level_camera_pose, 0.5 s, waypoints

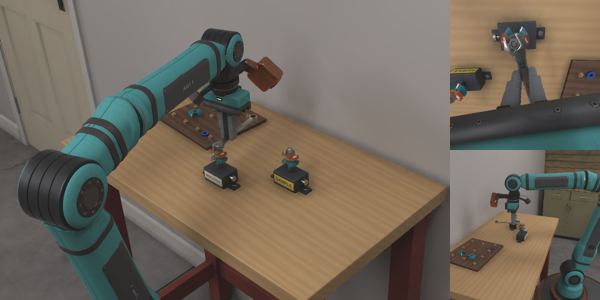R -60 850 1396, 0 100 0, -80 0 60, 14. Camera 957, -4 54 84, 100 8 0
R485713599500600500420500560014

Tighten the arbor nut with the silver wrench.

R487713597500600500435500576000
